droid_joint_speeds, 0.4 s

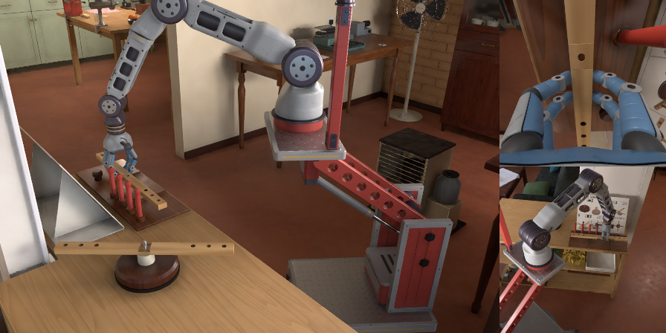R joints 5 61 91 0 28 -42, 828 -57 798, 0 0 -100, 80 60 0, 24, tips 19 -20 146, 18 19 146, -18 19 146, -18 -20 146. Torso joints 510. Base. Camera 471 1413 1548, -6 -89 -45, -100 6 1

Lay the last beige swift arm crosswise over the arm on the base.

[-0.08, -0.33, 0.19, -0.02, 0.15, 0.17, 0.93, 0.000, 0.000, 0.000, 0.000, 0.000, 0.000, 0.000, 0.000, 0.000, 0.000, 0.000, 0.000, 0.000, 0.000, 0.000, 0.000]
